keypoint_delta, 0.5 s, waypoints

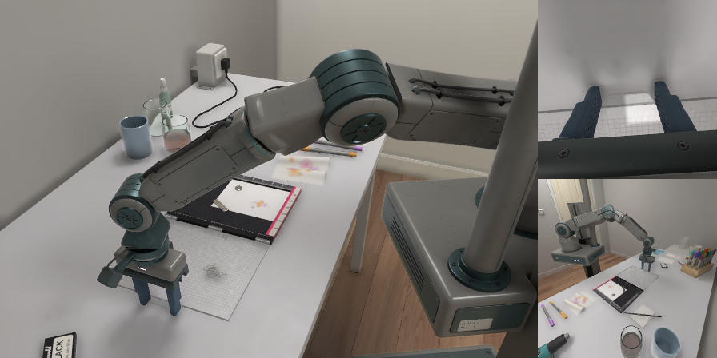R -196 655 568, 1 100 1, -93 0 38, 52. Camera 1428, 0 57 82, 100 0 0

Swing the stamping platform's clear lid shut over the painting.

R500500500495501503506500498
